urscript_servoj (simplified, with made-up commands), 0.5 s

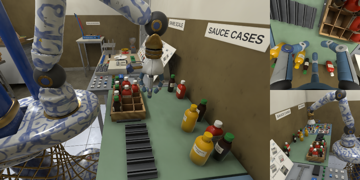R joints 14 14 -15 107 4 60 -86, 424 -188 184, -1 0 -100, 57 82 0, 38, tips 0 -27 147, 24 14 147, -23 13 146. Torso joints 529. Base. Camera 180 -561 465, 36 77 -53, 91 -42 0
servoj([0.2522, 0.2447, -0.2588, 1.8641, 0.0690, 1.0514, -1.4979])
rq_move(187)
set_thumb([0.000, -0.027, 0.147])
set_index([0.024, 0.014, 0.147])
set_middle([-0.023, 0.013, 0.146])
set_torso([0.529])
set_base([0.000, 0.000, 0.0000])

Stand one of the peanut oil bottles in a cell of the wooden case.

servoj([0.3639, 0.6055, -0.2427, 1.3185, 0.1426, 1.2336, -1.5706])
rq_move(186)
set_index([0.024, 0.014, 0.146])
